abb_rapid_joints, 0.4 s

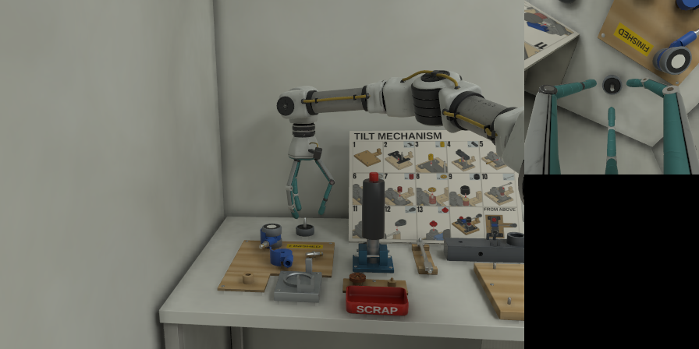R joints 117 48 -117 54 107 -85 -20, 707 -559 845, 0 0 -100, 93 38 0, 68, tips 0 -40 199, 35 20 199, -35 20 199. Torso joints 212. Base. Camera 64 679 1277, 52 -82 -23, -85 -52 -3
MoveAbsJ [117.1,48.1,-117.5,53.7,107.5,-84.7,-20.0], vmax, fine, tool0;
g_MoveTo 67.7;
Set_thumb [0.0,-40.5,199.5];
Set_index [34.8,20.0,199.4];
Set_middle [-34.8,20.0,199.4];
Set_torso [211.8];
Set_base [0.0,0.0,0.0];

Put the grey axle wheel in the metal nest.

MoveAbsJ [115.9,48.2,-119.0,54.4,108.3,-82.1,-19.7], vmax, fine, tool0;
g_MoveTo 68.2;
Set_thumb [0.0,-39.8,199.6];
Set_index [34.7,19.9,199.6];
Set_middle [-34.6,19.9,199.6];
Set_base [-0.1,-0.1,0.0];
